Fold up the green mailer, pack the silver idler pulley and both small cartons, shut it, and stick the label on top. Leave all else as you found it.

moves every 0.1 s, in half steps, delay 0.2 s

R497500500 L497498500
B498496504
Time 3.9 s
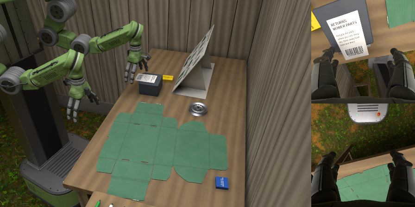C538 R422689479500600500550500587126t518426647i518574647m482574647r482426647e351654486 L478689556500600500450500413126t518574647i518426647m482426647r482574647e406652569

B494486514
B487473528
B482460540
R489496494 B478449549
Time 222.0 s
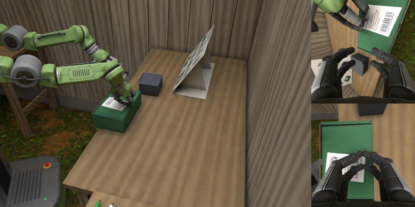C538 R473689497514589543595500470000t519492645i518505646m482507645r482494645e390622455 L454669522560579487423561516040t518528647i518472647m482472647r482528647e341627536

R529514454r500504499
R495514445
R472516439
R462514442m500499499e461538472
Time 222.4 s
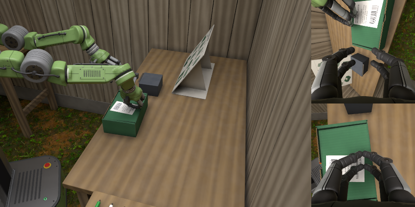C538 R481689489514589543595500470000t519492645i518505646m482507645r482495645e396618452 L455670522560579487423561516040t518528647i518472647m482472647r482528647e341627536

R449514467
R436516500
R427516524
R425516533r500502500
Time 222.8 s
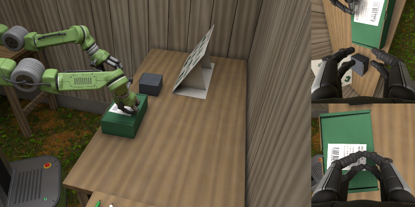C538 R473689482515589543595498470000t519492645i518505646m482510645r482497645e387625448 L455669521560579487423561516040t518528647i518472647m482472647r482528647e340628535

R424516534
R425512533i500496498m500494499
R447490519
R471462498
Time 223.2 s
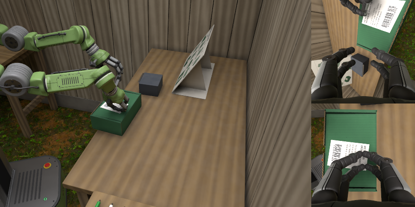C538 R460689488515589542595498470000t519492645i518505646m482511645r482498645e374630450 L455669521560579487423561516040t518528647i518472647m482472647r482528647e341628535

R488438470t500498500i500502499m500499500r500497500
R485434445t500489501i500512501m500509501r500486501
R479440427t500483501i500520501m500516501r500479501
R476444414t500485501i500519501m500516501r500480501
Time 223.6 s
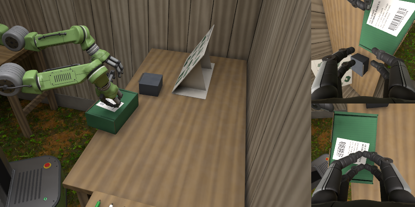C538 R455680484514589543595499470002t519489646i518507646m482511646r482493645e369628448 L455670522560579487423561516040t518528647i518472647m482472647r482528647e340628536

R476446409i500512500m500510500r500488500
R476450412i500505500m500504500r500495500
R482466442i500501500
R492486475 L499500502
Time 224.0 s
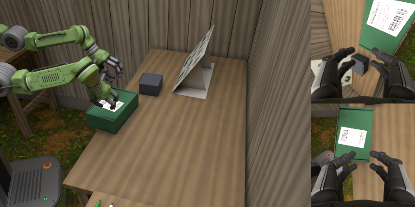C538 R451669466514589543595499470035t519475647i518525647m482525646r482475646e366624442 L455669521560579487423561516040t518528647i518472647m482472647r482528647e340628536

Rt500501500
Ri500499500m500499500r500501500
R496498502
hold
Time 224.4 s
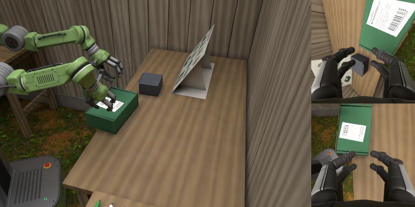C538 R450667463514589543595500470035t519475647i518525647m482525646r482475646e365623441 L455670521560579487423561516040t518528647i518472647m482472647r482528647e341628536

hold
L494496501
hold
hold
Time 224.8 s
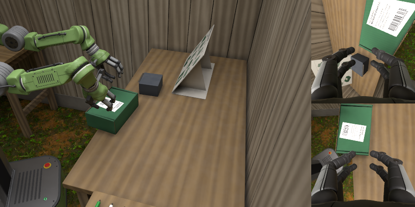C538 R450667463514589543595500470033t519475647i518524647m482524646r482475646e365623441 L455669521560579487423561516040t518528647i518472647m482472647r482528647e340628536

L496498502
hold
R500500503498500499500t500504500i500497500m500497500r500503500 L489504501500502497500t500496500i500504500m500504500r500497500
R514504511494498498500t500505500i500495500m500496500r500504500 L453524504498510496500t500494500i500506500m500505500r500495500
R525508520488498496500t500505500m500496500r500504500 L418546506498520496500m500505500r500495500
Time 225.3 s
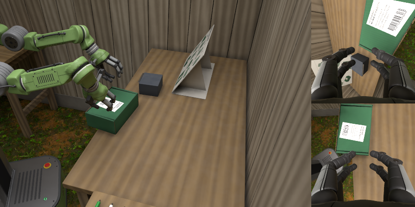C538 R450667463514589543595500470032t519476647i518524647m482524646r482476646e365623441 L454669522560579487423562516039t518527647i518472647m482473647r482528647e339628536

R531510525487498494500t500505500i500495500m500496500r500504500 L400556507499526494500t500494500i500506500m500505500r500495500
R531512525485496496500t500505500i500495500m500496500r500504500 L402560504498524493500t500494500i500506500m500505500r500495500
R533512526485496496500t500505500i500495500m500496500r500504500 L418572491494518488500t500494500i500506500m500505500r500495500
R534514525485498493500t500505500i500495500m500496500r500504500 L438586476492512481500t500494500i500506500m500505500r500495500
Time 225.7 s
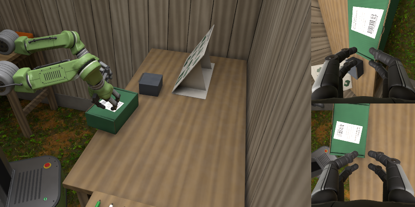C538 R456670467515592535596495472020t519483647i518518647m482519646r482481646e371623444 L436680522561576477429565527024t518519647i518480647m482479647r482522647e321635538

R535514523485498493500t500505500i500495500m500496500r500504500 L456598462490508477500t500494500i500506500m500505500r500495500
R534512525487496494500t500505500i500495500m500496500r500504500 L472596455489504476500t500494500i500506500m500505500r500495500
R534512525487496494500t500505500i500495500m500496500r500504500 L488582457489500478500t500494500i500506500m500505500r500495500
R532514523484498495500t500505500i500495500m500496500r500504500 L504562463492498484500t500494500i500506500m500505500r500495500
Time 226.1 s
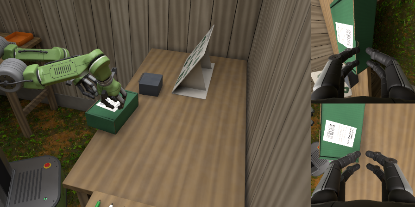C538 R464673472517595526596489476008t519489647i518513647m482515646r482485646e377622448 L427698515569565469440576527009t518512647i518486647m482485647r482516647e308643538

R532512523484498495500t500505500i500495500m500496500r500504500 L524536470496498489500t500494500i500506500m500505500r500495500
R532512523487496494500t500504500i500495500m500496500r500504500 L538514474499498494500i500506500m500506500r500495500
R532512523487496494500i500495500m500496500r500504500 L546504475500494497500m500506500r500495500
R532512523487496494500m500495500r500505500 L551500474498492499500t500498499i500503499m500504500r500495500
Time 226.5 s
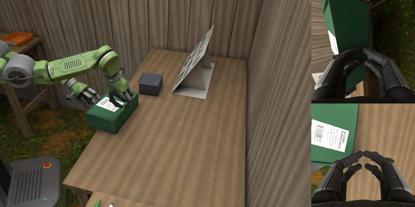C538 R470676476519597517596485479000t519494647i518508647m482511646r482489646e382621451 L430707509575558468447581523000t518506647i518492647m482490646r482511647e309647538

R534512525487498494500m500495500r500505500 L552498473497492498500i500503499m500501500r500499500
R534514525487498494500t500503499i500495498m500499500r500501500 L552498473498492496500t500494497i500507497m500504498r500495498
R532512523485496493500t500506498i500492497m500496498r500504498 L551498472500492497500m500504498
R532512523485496493500 L550498473500494497500i500507497m500504498
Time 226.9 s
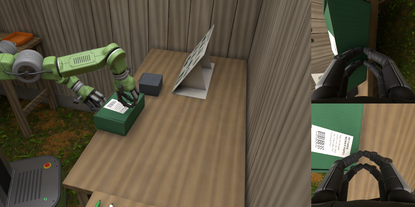C538 R479679481522597507596479483000t519494647i518507648m482507647r482493647e390618458 L442707504578556471447583519000t518506647i518494647m482494647r482508647e321646535

R532512523487498494500m500496498r500504498 L550498473500494497500
R528512522488498496500t500505498 L544498477500494497500t500495498
R517506514493498497500 L528496484498494499500i500506498
Rt500504498i500493497 L509498495t500496498
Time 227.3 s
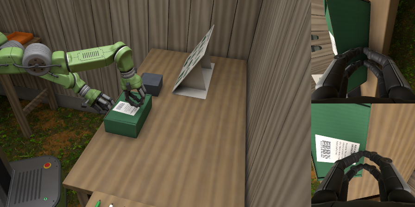C538 R486682485525597498596475487000t519495647i518507648m482506646r482494646e397614464 L452707498580555475448584517000t518506647i518494647m482495646r482508647e332644531

R497496500498500499500 Lr500496498
Li500505497
Rr500504498
Rt500504497m500496498
